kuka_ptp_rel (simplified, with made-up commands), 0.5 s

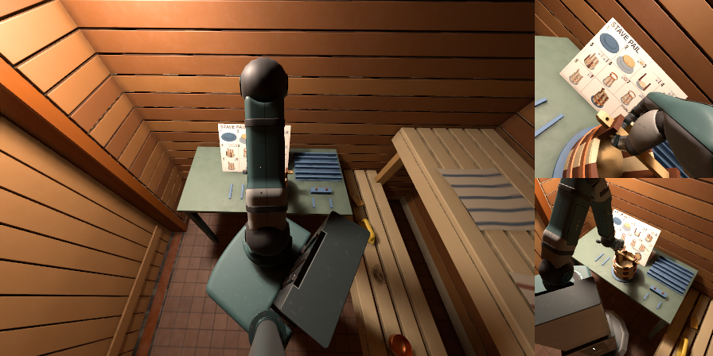R joints 53 35 140 -31 0, 315 -319 989, 0 1 -100, 59 -81 0, 5, tips 16 33 124, 15 62 125, 7 45 63. Torso joints 807. Base. Head -55 56. Camera -20 115 1746, 32 -46 -83, -82 -57 0

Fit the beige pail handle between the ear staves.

GRIP(19.0)
SET_thumb({thumb_x 0.1, thumb_y -12.9, thumb_z 0.4})
SET_index({index_x 0.0, index_y 10.2, index_z 0.0})
SET_middle({middle_x 0.0, middle_y -1.0, middle_z 4.1})
